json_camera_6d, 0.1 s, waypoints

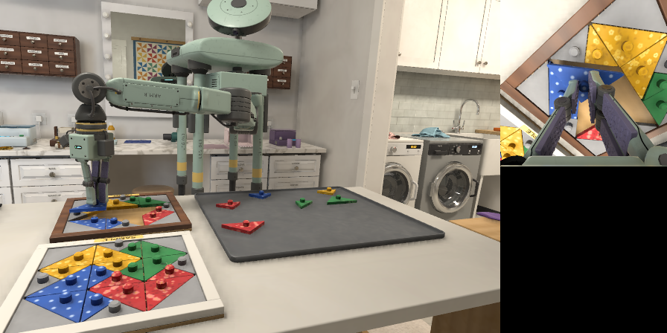R -364 69 775, -4 98 19, 28 -17 95, 12. Base. Camera 293, 4 -98 -19
{"arm": {"position": [-0.364, 0.069, 0.775], "rotation": [-0.960, -0.090, 0.266, 0.278, -0.173, 0.945], "gripper": 0.012}, "base": [0.000, 0.000, 0.000]}

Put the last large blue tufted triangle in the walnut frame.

{"arm": {"position": [-0.365, 0.086, 0.779], "rotation": [-0.958, -0.093, 0.272, 0.285, -0.169, 0.944], "gripper": 0.000}, "base": [0.000, 0.000, 0.000]}
